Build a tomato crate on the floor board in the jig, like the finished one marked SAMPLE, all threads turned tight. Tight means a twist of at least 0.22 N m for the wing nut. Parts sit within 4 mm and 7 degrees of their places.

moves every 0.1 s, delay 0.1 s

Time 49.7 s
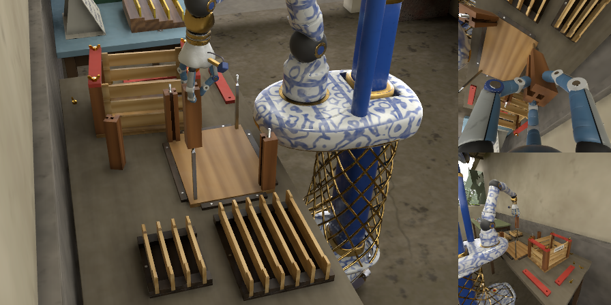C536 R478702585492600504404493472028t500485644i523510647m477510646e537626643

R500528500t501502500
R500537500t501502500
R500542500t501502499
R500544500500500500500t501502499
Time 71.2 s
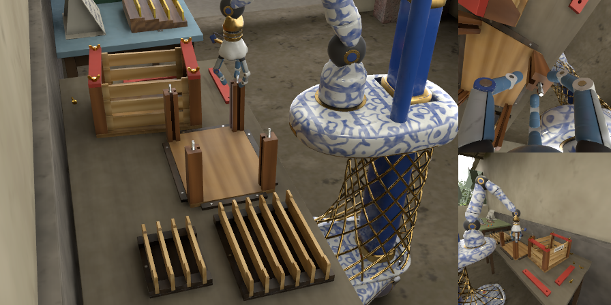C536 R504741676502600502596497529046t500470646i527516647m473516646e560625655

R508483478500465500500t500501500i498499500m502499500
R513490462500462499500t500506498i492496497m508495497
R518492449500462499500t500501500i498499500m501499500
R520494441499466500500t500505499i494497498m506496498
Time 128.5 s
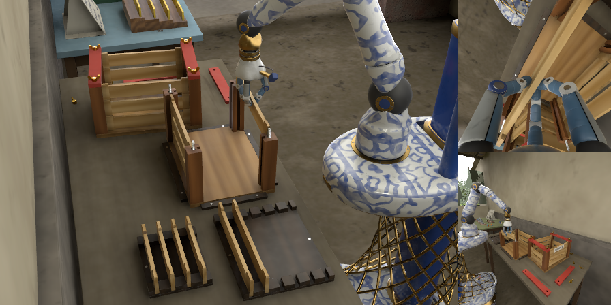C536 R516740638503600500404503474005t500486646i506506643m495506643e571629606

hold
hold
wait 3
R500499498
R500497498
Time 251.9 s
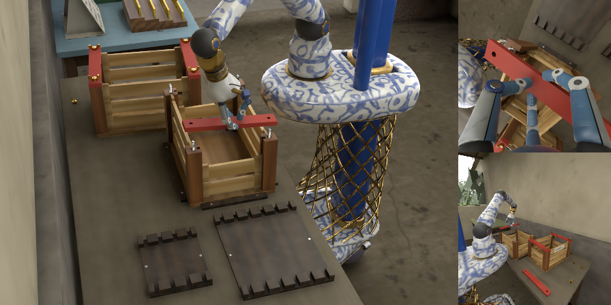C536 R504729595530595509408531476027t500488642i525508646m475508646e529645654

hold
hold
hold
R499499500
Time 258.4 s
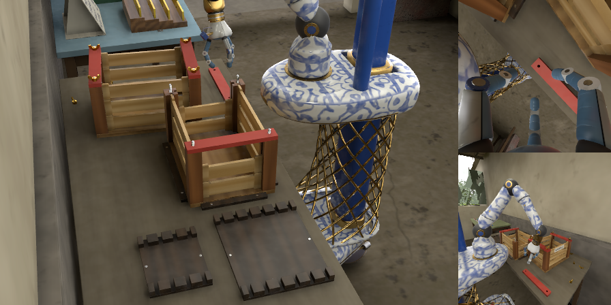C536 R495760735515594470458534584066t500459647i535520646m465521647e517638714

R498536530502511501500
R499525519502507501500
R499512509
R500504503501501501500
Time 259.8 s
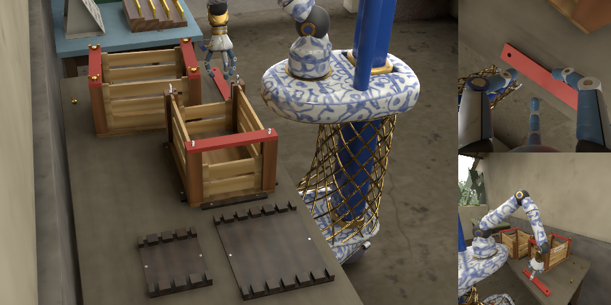C536 R495780749509595470474532591066t500459647i535520646m465521647e507652728

R501522500
R501516500
R500508500
hold
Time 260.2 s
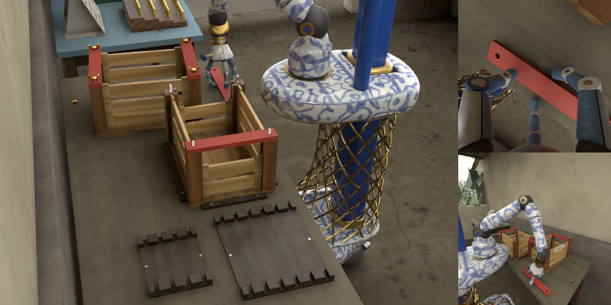C536 R495789749509595469474532591066t500459647i535520646m465521647e503658732

hold
Rt500503500i498499500m502499500
Rt500509500i493496500m507497500
Rt500512500i490494500m510495500
Rt500512500i490494500m510495500
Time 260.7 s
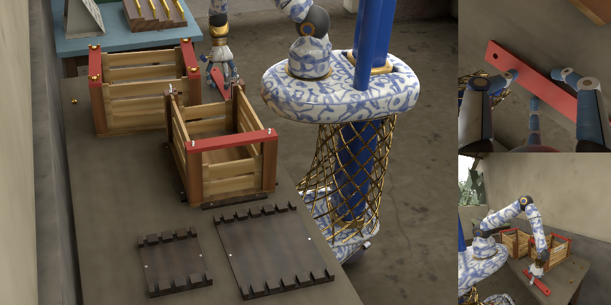C536 R495790749509595470474531591060t500463647i533519646m466519646e503658732

Rt500512500i490494500m510494500
Rt500505500i501501500m504498500
Rt500503499i498500499m502500499
Rt500502498i493497497m506498497
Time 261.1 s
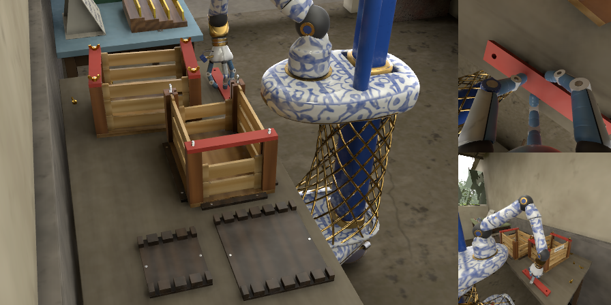C536 R495790749508595470474531591039t500477647i526513647m473514647e503658732

Rt500507497i486493495m512494495
Rt500510496i481490493m518491493
Rt500509496i481492492m518492493
hold
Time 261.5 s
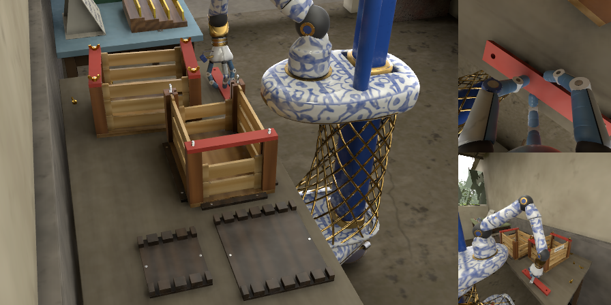C536 R495790749508595470474532591032t500483644i525510646m474511646e503658732

Rt500503499
Ri482495493
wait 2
R500490499
R500477497
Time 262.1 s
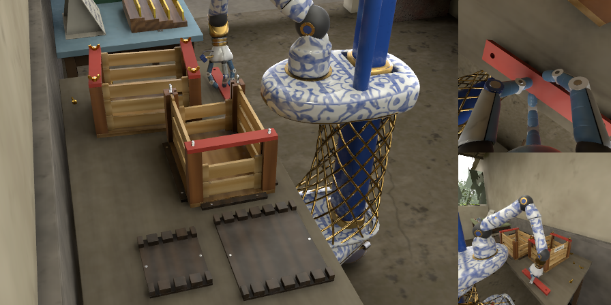C536 R495790749509595469474532591029t500487642i525509646m474510646e503658732

R499462492
R498451488
R498443485
R499439484
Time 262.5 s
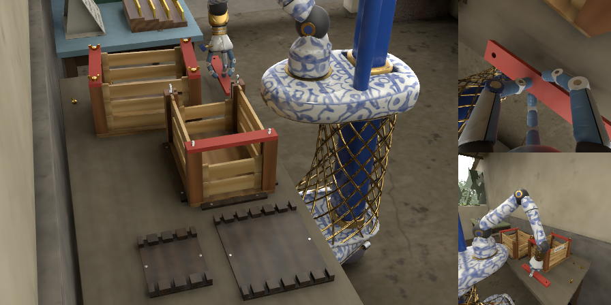C536 R494775746508595470474531591028t500488642i525508646m474509646e509647724

R498439483
R497440480
R496443474
R496448468499498499500
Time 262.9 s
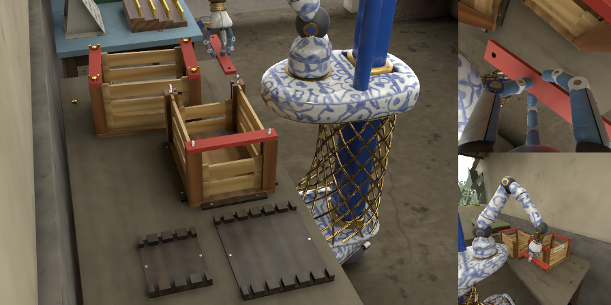C536 R493749739507595470474531592028t500488642i525508646m474509646e525632712

R495457464499489499500
R494467461499479499500
R492477459500470499500
R492483457500464499500
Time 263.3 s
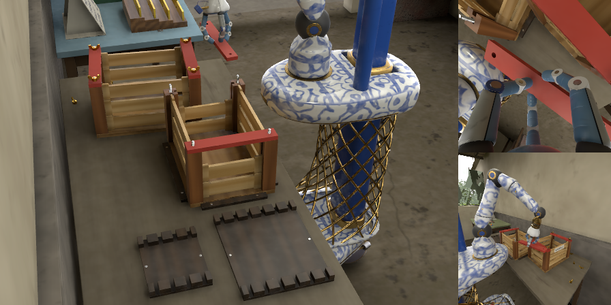C536 R491731724512595472460531586028t500488642i525508646m474509646e540625705

R492489455500462499500
R492493452499463499500
R491497445499466499500
R491500440499468500500
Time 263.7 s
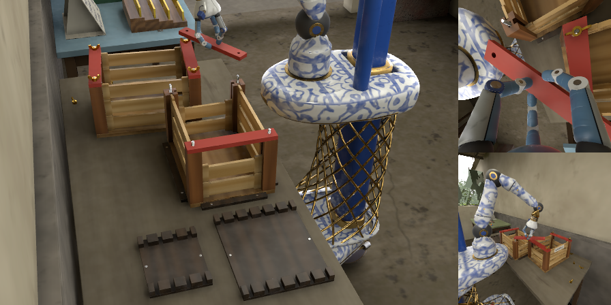C536 R488725705526595483421531553028t500488642i525508646m474509646e540625699

R491503440499467500500
R492505445500466500500
R493507456500466500500
R495507468499469500500
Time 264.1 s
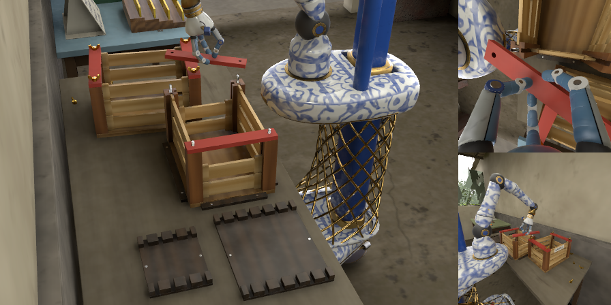C536 R484726680532595498406532508028t500488642i525508646m474509646e535627691

R498508481499478500500
R499509490499488500500
R499505496499495501500
hold
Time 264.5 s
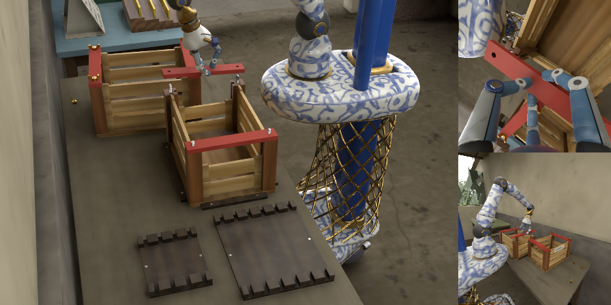C536 R483730671531595509408532476028t500488642i525508646m474509646e531630686

hold
hold
R500500500
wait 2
R500501500500500499500
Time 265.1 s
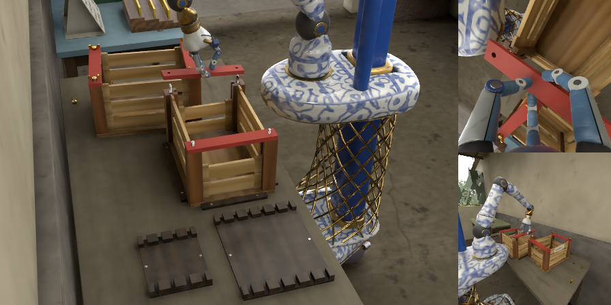C536 R483731670530595508408531474028t500488642i525508646m474509646e531630686

R501503500501501498500
R500504500501501498500
R500505500501500498500e494503494
R500505500501500497500e494504493
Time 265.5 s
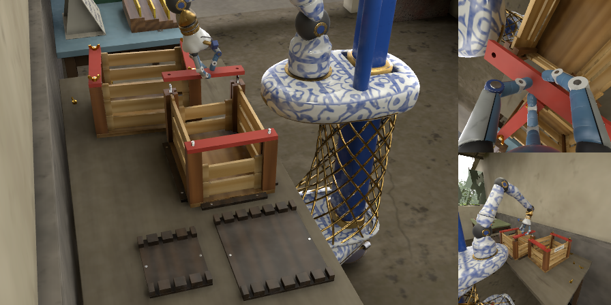C536 R483732670532594509409534476028t500488642i525508646m474509646e530630685

R501505499501501497500
R501505500500501498500
R501505501
R500505500500500499500
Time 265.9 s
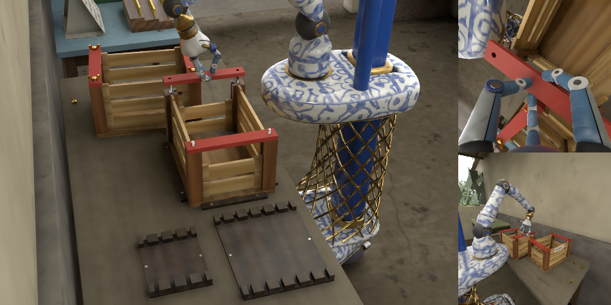C536 R483734670536593510410537477028t500488642i525508646m474509646e527632683

R500505500
R500505500
R500504500
R500504500
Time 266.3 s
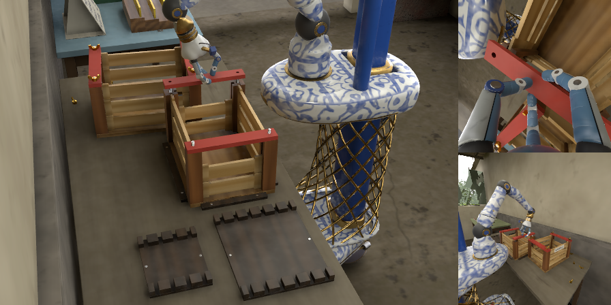C536 R484736670537592510411538477028t500488642i525508646m474509646e526633683

R500505500
R500505500
R500505500
R500505500
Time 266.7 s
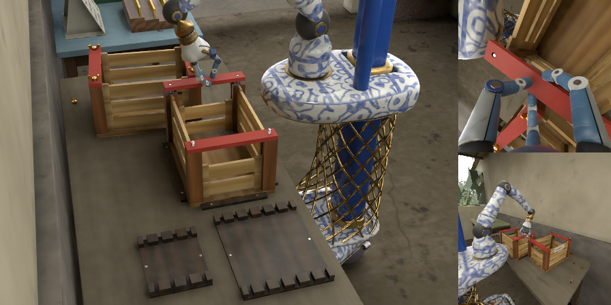C536 R484739670537592510411538477028t500488642i525508646m474509646e525634682

R500505500
R500505500
R500505500
R500503500
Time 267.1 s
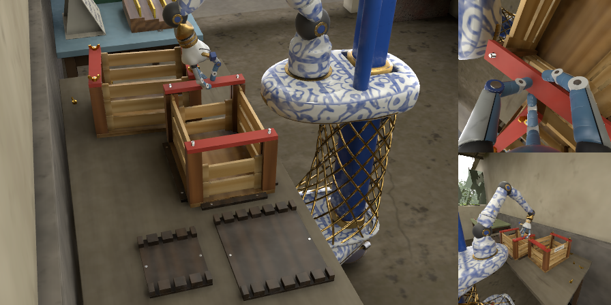C536 R484741670537592510411538477028t500488642i525508646m474509646e523634682

hold
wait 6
R500500501i484495494m516494494
Rt500493502i490498497m510498497
Rt500481504i502505500m499505500
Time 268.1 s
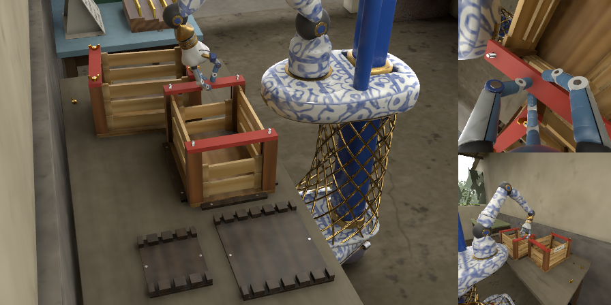C536 R484742670537592510411538477028t500487642i525508646m474508646e523635682

Rt500475505i510509501m491509501
Ri510510501m491510501
Rt500491501i507509501m493508501
Ri502505500m498504500
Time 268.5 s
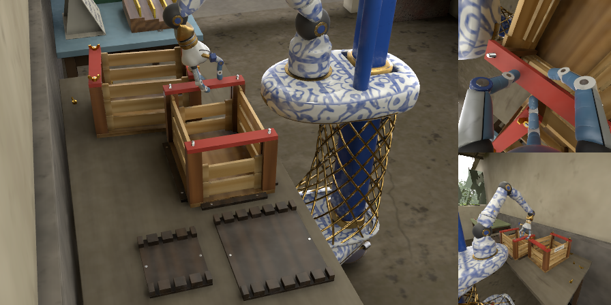C536 R484742670537592510411538477059t500463647i533516647m467517647e523635682

hold
hold
hold
R500488500t500504500i497498500m503498500
R499476502t500506500i492495500m508496500
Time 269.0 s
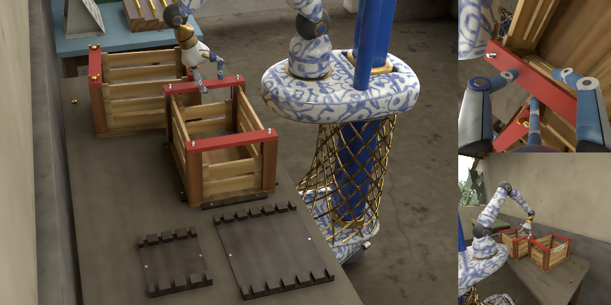C536 R484741670537592510411538477062t500461647i534520647m466520647e523635682

R496467512500498503500t500506500i491495500m509495500
R491466525499496506500t500506500i495497500m504498500
R485475541498496506500t500503500i499500500m501499500
R479486554499496504500t500505498i495497498m505497498
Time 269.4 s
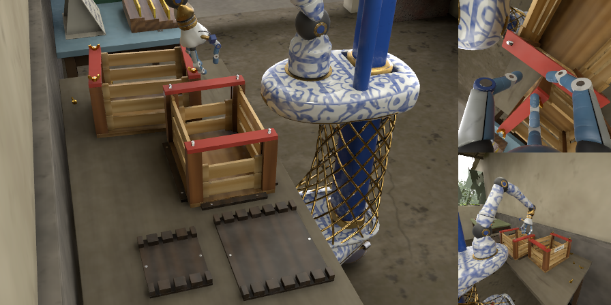C536 R480728678530595510409532473045t500469647i526515647m473515647e530630686

R475494560499497503500t500502500i498499500m502499500
R475497561499498503500t500504499i496498499m504498499
R476498561500498503500t500508498i491495497m508495497
R476499560500498503500t500499501i501500501m500500501
